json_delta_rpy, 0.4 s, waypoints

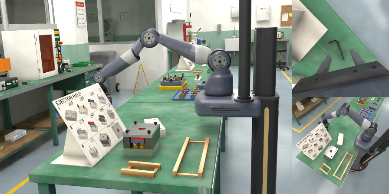R 674 82 58, 0 0 -100, 87 -49 0, 63. Base. Camera 6 1712 531, 25 -95 -21, -97 -24 -5

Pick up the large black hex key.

{"arm": {"position": {"x": -1.9, "y": 1.0, "z": -44.9}, "rotation": {"roll": -0.1, "pitch": 0.2, "yaw": 0.4}, "grip": 0.14}, "base": {"forward": 0.0, "left": -0.1, "turn_left": 0.0}}
